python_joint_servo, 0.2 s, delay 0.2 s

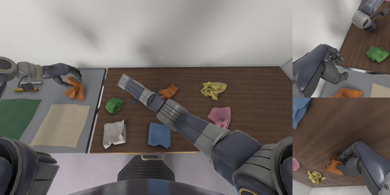R joints -31 55 -31 21 -11 -101 -53, 511 -83 850, 12 -98 -14, -2 13 -99, 0, tips 15 40 124, 22 55 127, 5 55 126, -13 47 122, -28 49 109. L joints 81 71 -81 79 113 -67 -63, 496 365 1000, 15 -19 -97, -61 76 -24, 36, tips 15 -21 124, 21 -72 125, 4 -72 125, -12 -72 122, -28 -74 109. Torso joints 623. Base. Head 0 57. Camera 103 3 1471, 54 0 -84, 0 -100 0
right.servo_j([-0.538, 0.960, -0.536, 0.374, -0.185, -1.764, -0.933])
right.gripper.move(0.000)
right.move_thumb(0.015, 0.040, 0.124)
right.move_index(0.022, 0.055, 0.127)
right.move_middle(0.005, 0.055, 0.126)
right.move_ring(-0.013, 0.047, 0.122)
right.move_little(-0.028, 0.049, 0.109)
left.servo_j([1.413, 1.240, -1.410, 1.380, 1.977, -1.174, -1.095])
left.gripper.move(0.036)
left.move_thumb(0.015, -0.021, 0.124)
left.move_index(0.021, -0.072, 0.125)
left.move_middle(0.004, -0.072, 0.125)
left.move_ring(-0.012, -0.072, 0.122)
left.move_little(-0.028, -0.074, 0.109)
torso.move(0.623)
base.move(0.000, 0.000, 0.000)
head.move(-0.001, 1.001)

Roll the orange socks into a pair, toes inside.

right.servo_j([-0.526, 0.947, -0.510, 0.434, -0.158, -1.762, -0.943])
right.move_thumb(0.021, 0.076, 0.102)
right.move_index(0.019, 0.029, 0.114)
right.move_middle(0.005, 0.043, 0.119)
left.move_index(0.021, -0.071, 0.125)
left.move_ring(-0.012, -0.073, 0.122)
left.move_little(-0.027, -0.074, 0.109)
